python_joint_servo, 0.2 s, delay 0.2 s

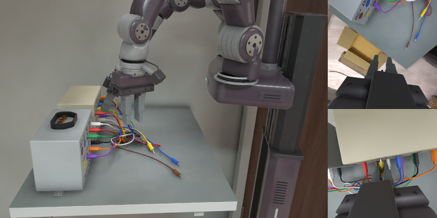R joints -28 37 46 65 -41 10 52, 536 39 124, 42 9 -90, 26 -97 2, 12. L joints 40 17 19 114 6 30 -91, 326 393 237, 3 -4 -100, -72 -69 1, 25. Torso joints 857. Base. Camera 131 1083 524, 15 -93 -34, -98 -17 4
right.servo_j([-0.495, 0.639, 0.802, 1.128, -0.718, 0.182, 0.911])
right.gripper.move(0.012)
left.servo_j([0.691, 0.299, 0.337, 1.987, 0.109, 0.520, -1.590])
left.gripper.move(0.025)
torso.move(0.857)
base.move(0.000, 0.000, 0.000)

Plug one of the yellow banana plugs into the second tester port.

right.servo_j([-0.488, 0.702, 0.728, 1.117, -0.677, 0.190, 0.860])
right.gripper.move(0.000)
left.servo_j([0.688, 0.306, 0.335, 1.980, 0.106, 0.524, -1.585])
